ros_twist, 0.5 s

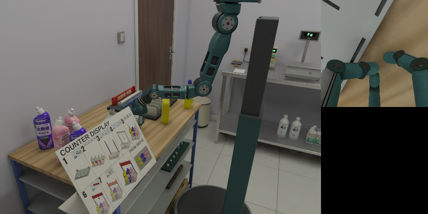R 483 183 39, 12 3 -99, -96 -24 -12, 18, tips 0 -1 141, 22 13 153, -22 13 152. Base. Camera -139 1268 718, 37 -84 -41, -91 -41 2

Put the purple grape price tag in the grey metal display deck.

twist: {linear: {x: 0.000, y: 0.001, z: 0.001}, angular: {x: 0.00, y: 0.00, z: 0.00}}
gripper: {position: 0.034}
thumb: {thumb_x: 0.000, thumb_y: -0.057, thumb_z: 0.030}
index: {index_x: 0.000, index_y: 0.000, index_z: 0.000}
middle: {middle_x: 0.000, middle_y: 0.000, middle_z: 0.000}
cmd_vel: {linear: {x: 0.000, y: 0.000}, angular: {z: 0.000}}
